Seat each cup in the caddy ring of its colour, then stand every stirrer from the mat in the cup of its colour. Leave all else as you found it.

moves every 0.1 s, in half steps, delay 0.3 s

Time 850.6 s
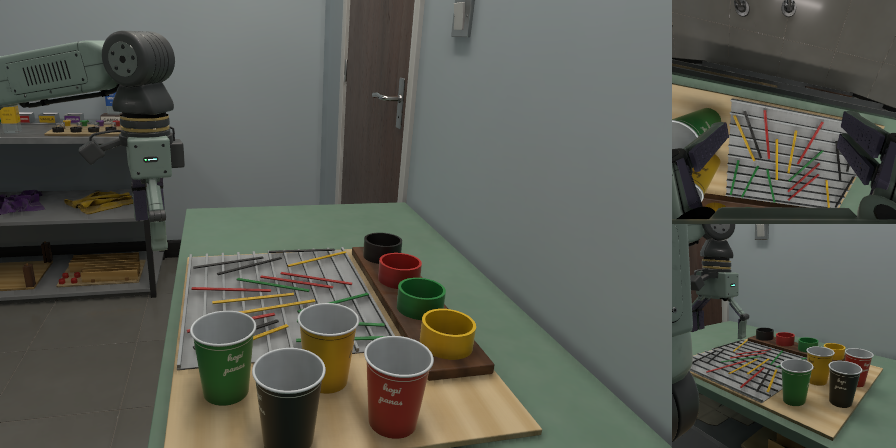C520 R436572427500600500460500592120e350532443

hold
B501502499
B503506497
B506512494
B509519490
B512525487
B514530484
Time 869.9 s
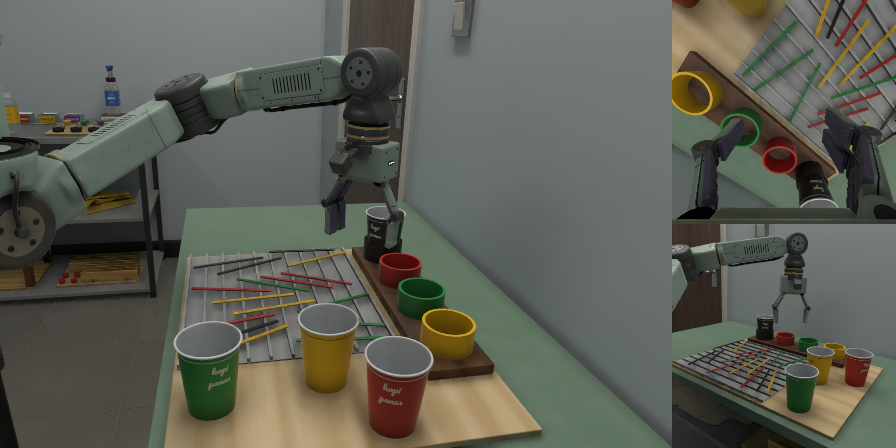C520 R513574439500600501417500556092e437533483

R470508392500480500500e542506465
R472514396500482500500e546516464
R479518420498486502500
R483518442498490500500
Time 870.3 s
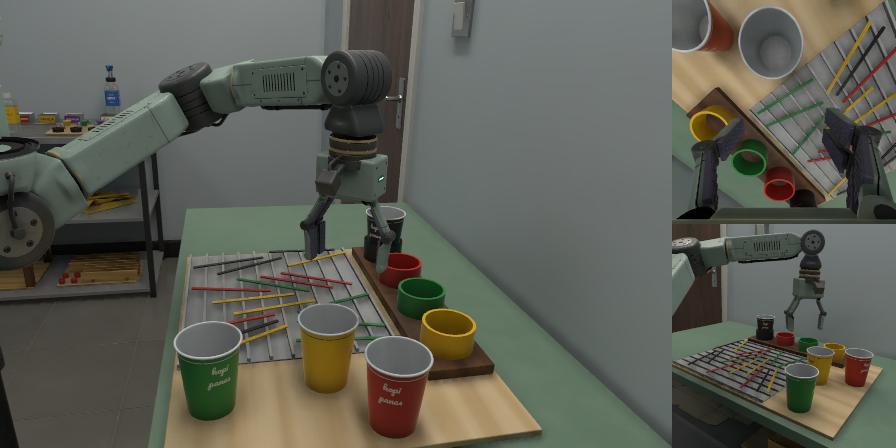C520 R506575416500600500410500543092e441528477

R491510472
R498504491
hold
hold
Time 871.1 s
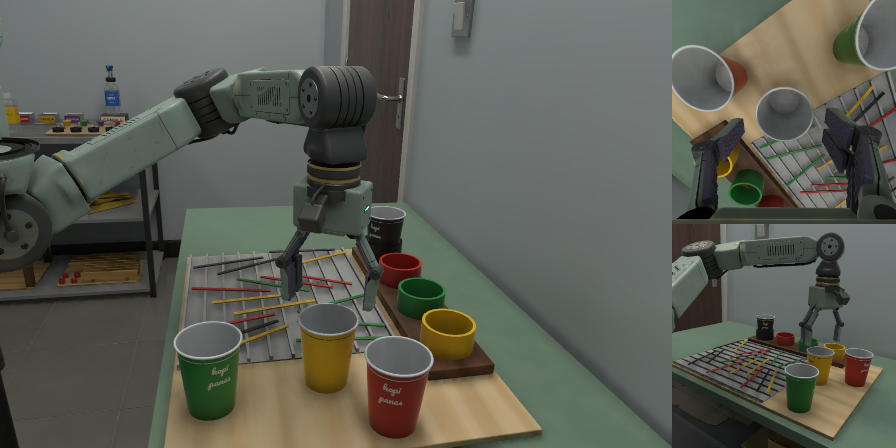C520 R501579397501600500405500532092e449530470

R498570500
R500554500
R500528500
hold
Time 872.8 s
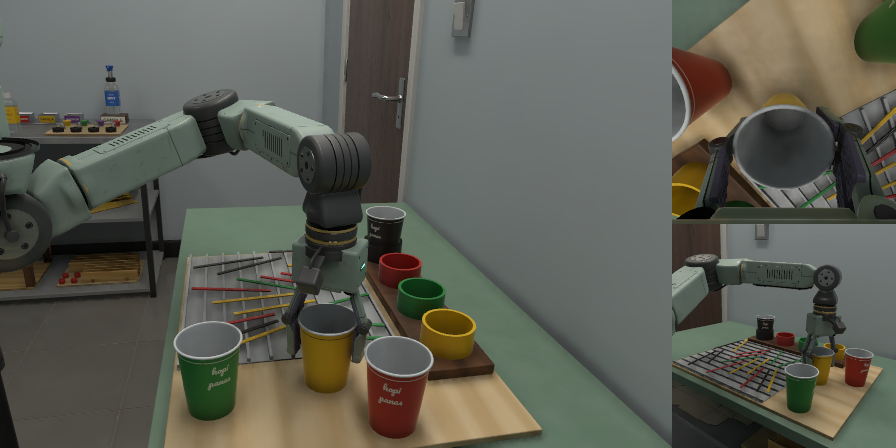C520 R501597397500600500405500532073e451538473

R500466500
R500484500
hold
hold
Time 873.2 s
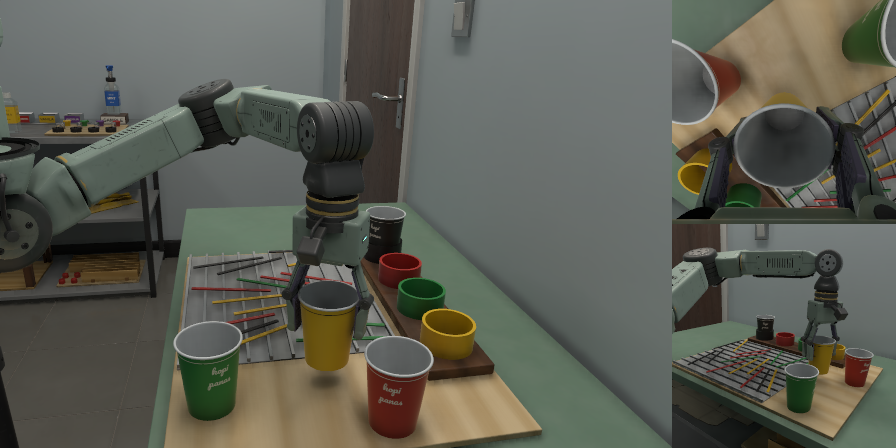C520 R501587397500600500405500532073e450534472

hold
R511482504500496500500
R528464512500492500500
R558458524500484500500
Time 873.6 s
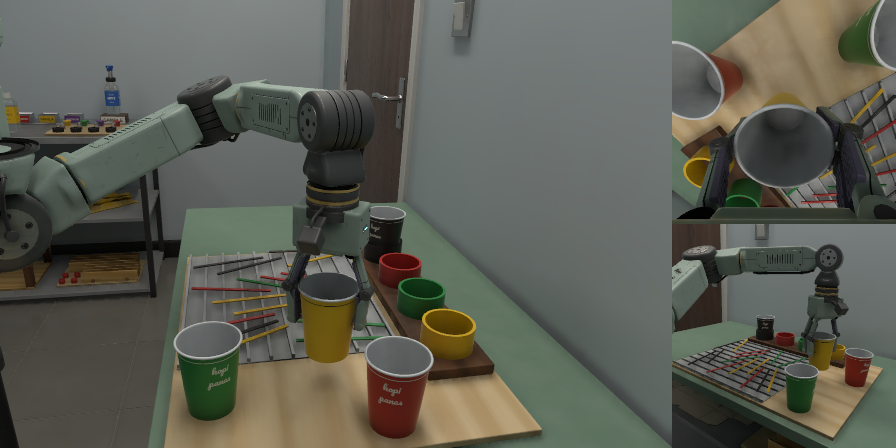C520 R501585397500600500405500533073e450533472

R585466533500476500500
R602480539500472500500
R606488539500470500500
R610494542500468500500
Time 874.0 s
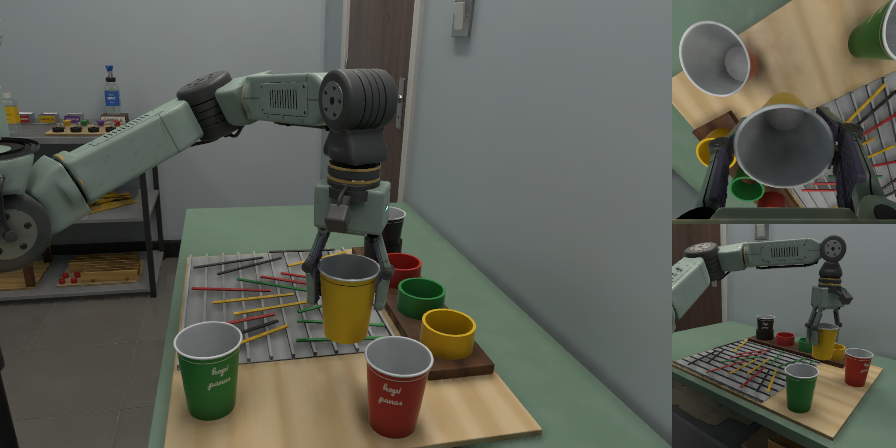C520 R509578401500600500403500524073e451531469

R606500541500470498500
R598518538503472496500
R584538531502476498500
R551558518500486498500
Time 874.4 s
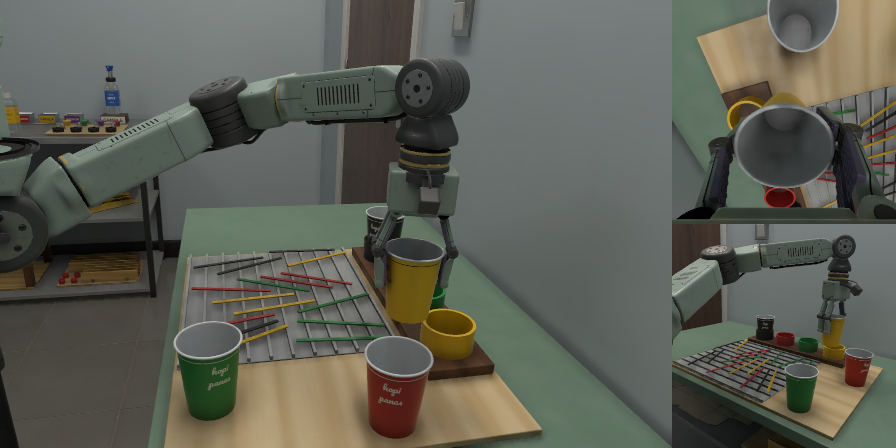C520 R531576409499600499400499503073e457532460

R521568508
R504564503
R500554500500500498518
R500530498
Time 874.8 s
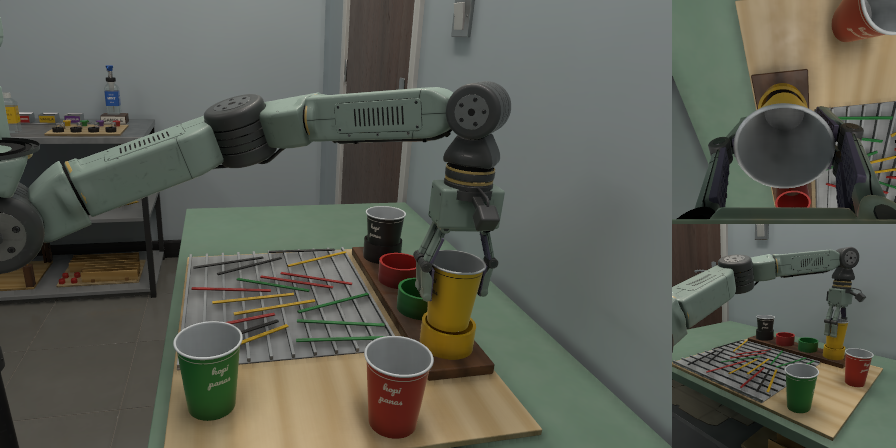C520 R545584415499600499401499489073e465537451

hold
hold
hold
hold
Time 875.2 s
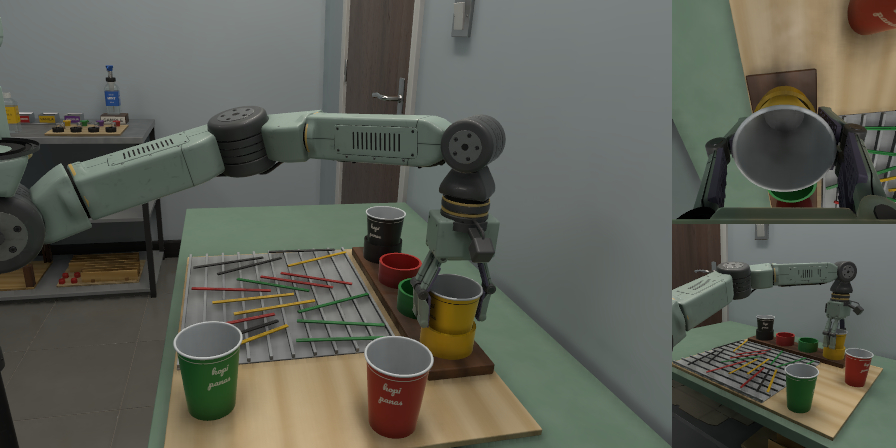C520 R546593415500600500401500489080e465542454

hold
hold
R498478500
R498454502
R496424499
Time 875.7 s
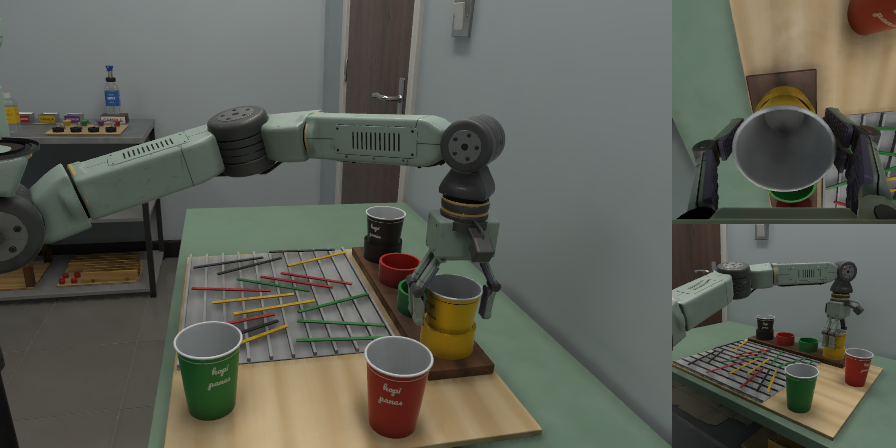C520 R546593415500600500401500489091e465542454

R489412496500498500500
R455428481502494500500
R420460470502490500500
R402484462500488500500
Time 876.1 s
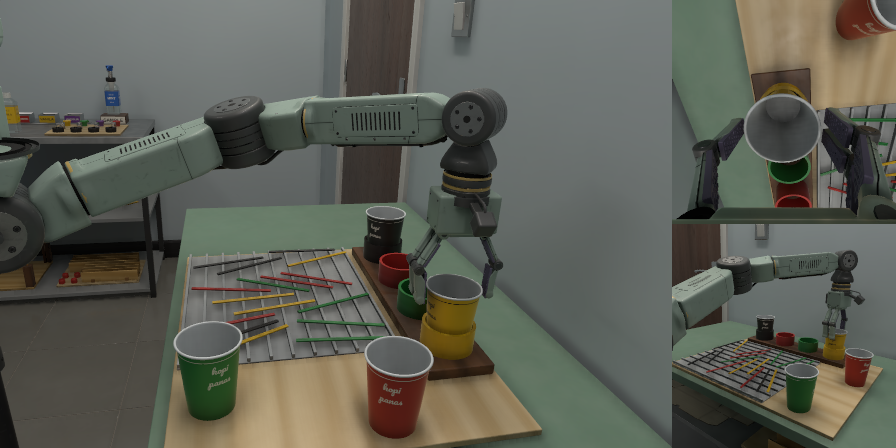C520 R545582415500600499401500489091e464538453

R396496461500488502500
R394504459500486502500
R392504458500486502500e469498543
R392502458498486502500e474502538
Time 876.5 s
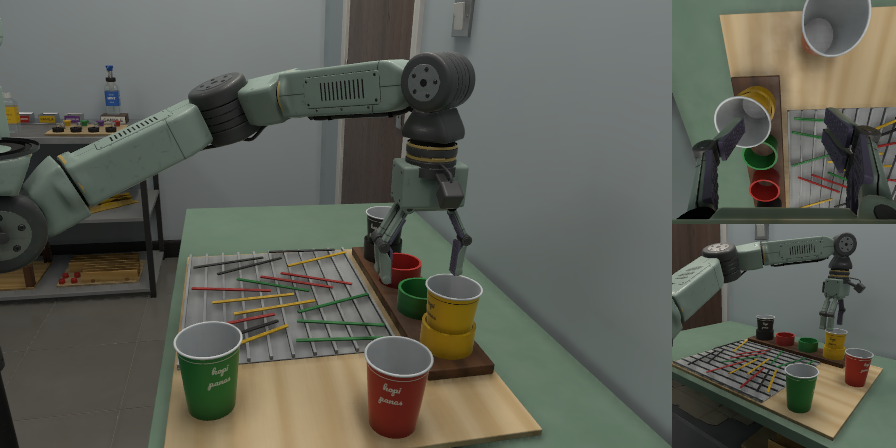C520 R529574408501600500402501482091e458530459

R394502459498486502500e474496529
R394504459500488502500e481502523
R392504458500488502500e490512518
R396504459499486504500e491506515
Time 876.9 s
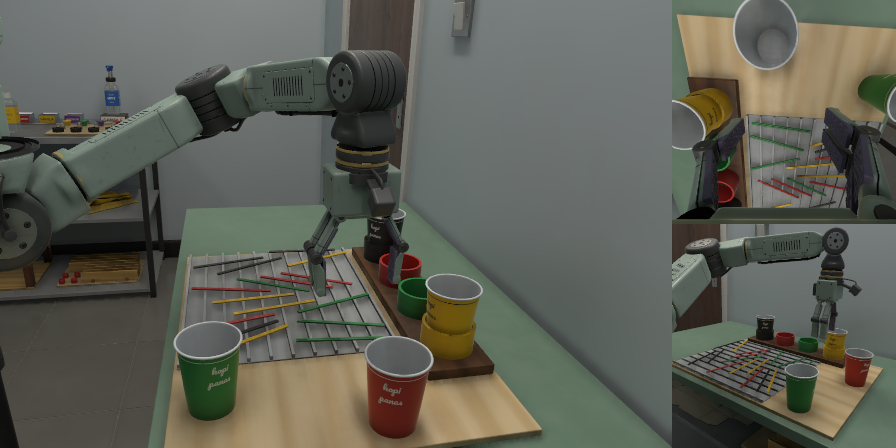C520 R507574400501600500404501473091e451528468

R392504458499486504500e490496508
R396508459500486502500e503512505
R402514462498488502500e508514502
R424518471498490502500e506508499
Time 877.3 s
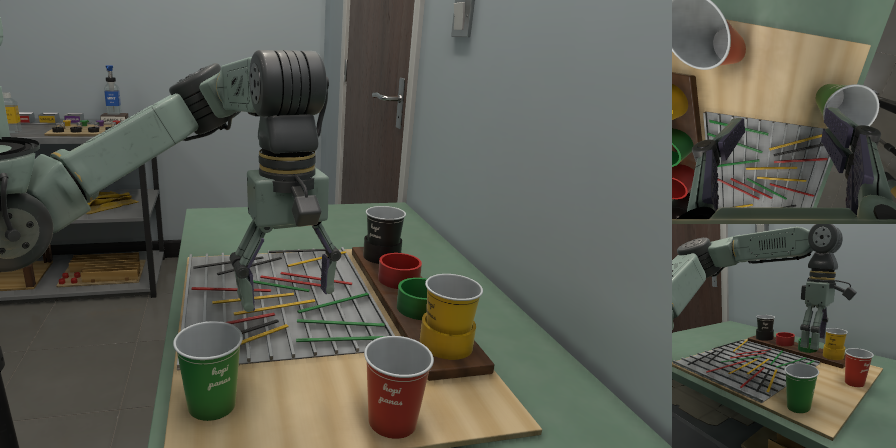C520 R485575391501600501407501464091e447528472

R445518479500494502500e503498496
R470512488
hold
hold
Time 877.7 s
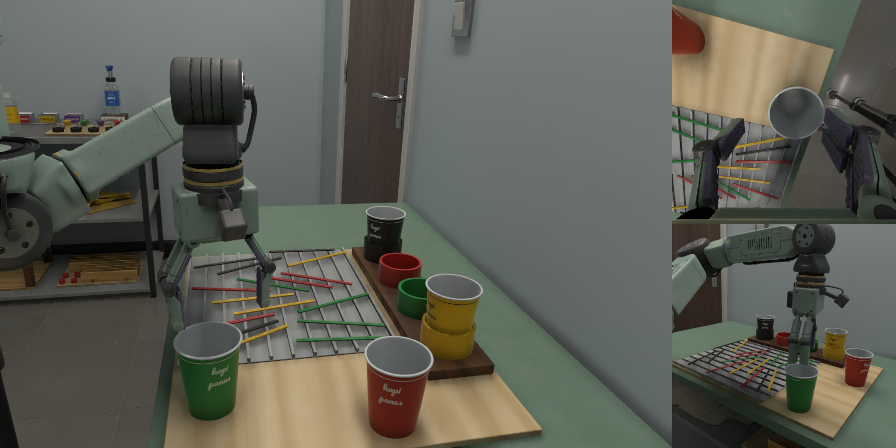C520 R467577385501600500410501456091e447529472

hold
R500522498
R500544498
R500568498
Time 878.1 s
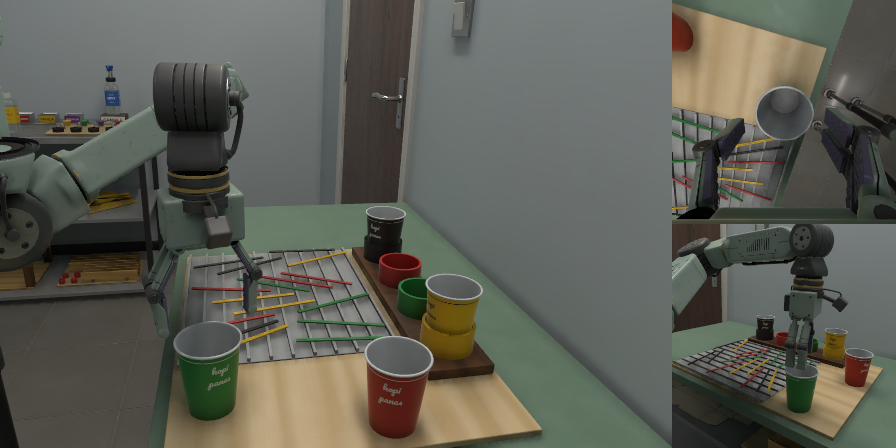C520 R465578384500600500410501456091e448529471

R500574500
R498568500
R498550500
R500526500
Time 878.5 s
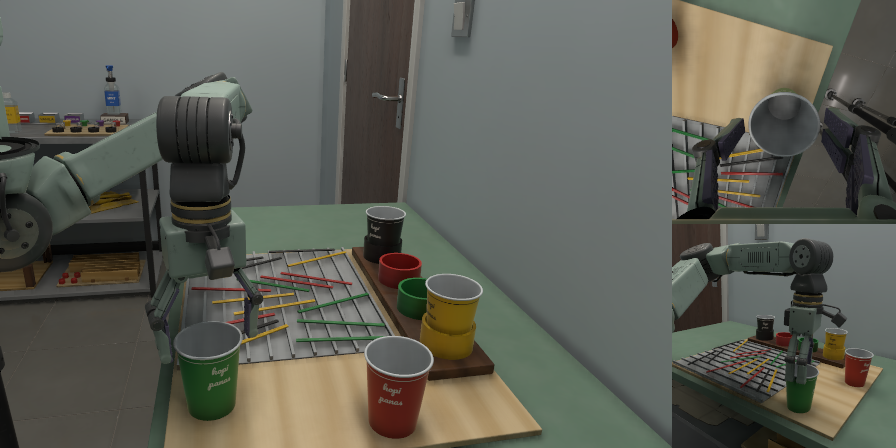C520 R465589383500600500410500456091e449532472

R500510500
hold
R500500502500500500482
hold
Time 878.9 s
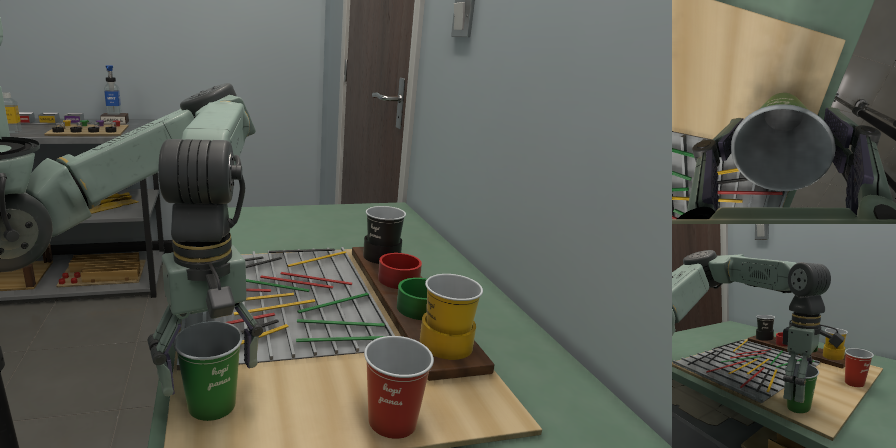C520 R465598383500600500410500456091e451536472

hold
hold
hold
hold
